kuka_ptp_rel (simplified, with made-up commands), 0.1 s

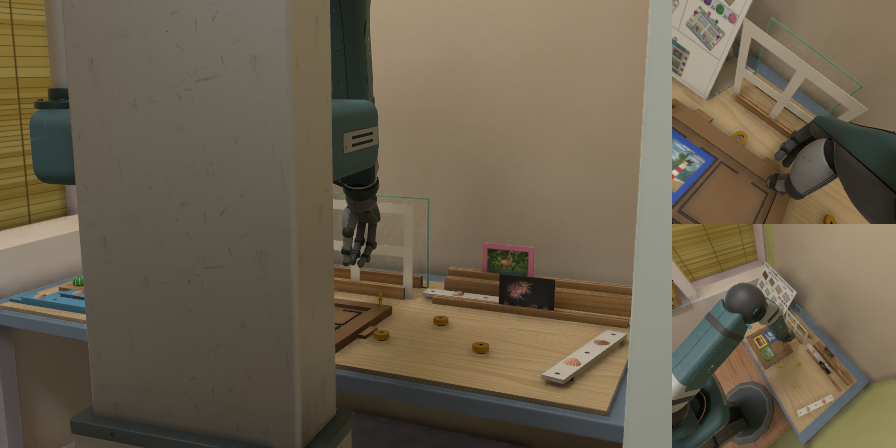R joints -9 60 102 -8 19, 581 105 914, -20 17 -97, 97 -11 -22, 22, tips 15 28 125, 21 65 126, 4 65 126. Torso joints 847. Base. Camera -751 -404 1259, 91 37 -19, 37 -93 -1

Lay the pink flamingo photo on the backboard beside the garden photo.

PTP_REL {A1 2.62, A2 0.01, A3 -0.91, A4 -0.64, A5 -2.25}
